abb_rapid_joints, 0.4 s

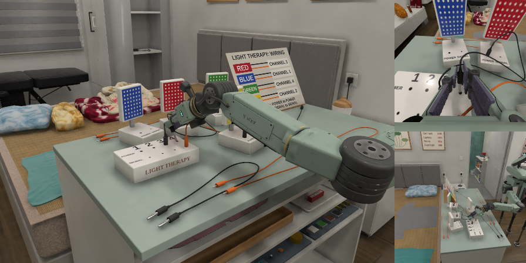R joints -89 85 79 91 100 44 -7, 826 404 947, 85 5 -53, 7 -100 2, 12. Torso joints 618. Base. Camera 51 897 1272, 74 -57 -36, -61 -80 1
MoveAbsJ [-89.3,84.6,78.5,90.8,100.1,43.8,-6.6], vmax, fine, tool0;
g_MoveTo 12.3;
Set_torso [618.0];
Set_base [0.0,0.0,0.0];

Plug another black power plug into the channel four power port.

MoveAbsJ [-90.4,84.0,78.9,92.0,100.5,43.5,-6.8], vmax, fine, tool0;
g_MoveTo 0.0;
